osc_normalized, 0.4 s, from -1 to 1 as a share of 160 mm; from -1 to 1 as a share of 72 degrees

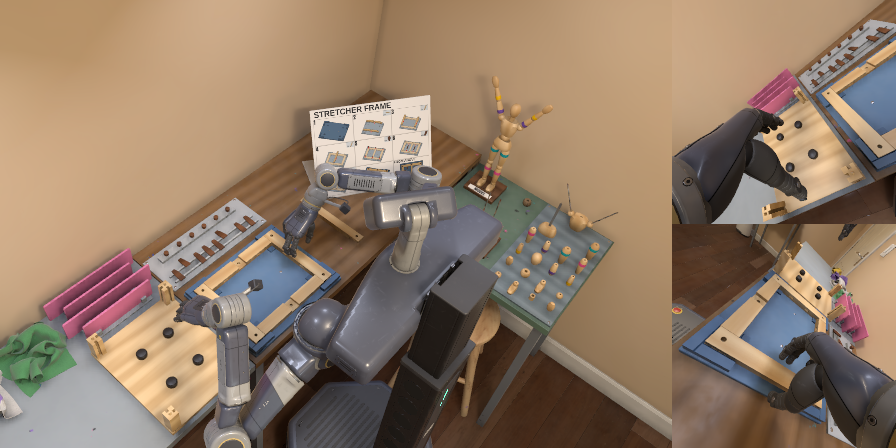R 430 -118 47, -1 1 -100, 1 100 1, 53, tips 15 13 124, 23 81 126, 7 81 125, -10 40 66, -22 39 59. L 348 322 203, 0 0 -100, -100 0 0, 96, tips 15 12 123, 21 -106 124, 4 -106 125, -13 -107 122, -28 -104 102. Base. Camera -337 828 1571, 37 -54 -76, -76 -64 9

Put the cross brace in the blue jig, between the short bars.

[0.091, -0.632, 0.040, -0.010, -0.003, -0.001, -0.11, 0.000, 0.000, 0.000, 0.000, 0.000, 0.000, 0.000, 0.000, 0.000, 0.000, 0.000, 0.000, 0.000, 0.000, 0.000, -0.001, -0.002, 0.001, 0.000, 0.000, 0.000, -1.00, 0.000, 0.000, 0.000, 0.000, 0.000, 0.000, 0.000, 0.000, 0.000, 0.000, 0.000, 0.000, 0.000, 0.000, 0.000, 0.000, 0.000, 0.000]
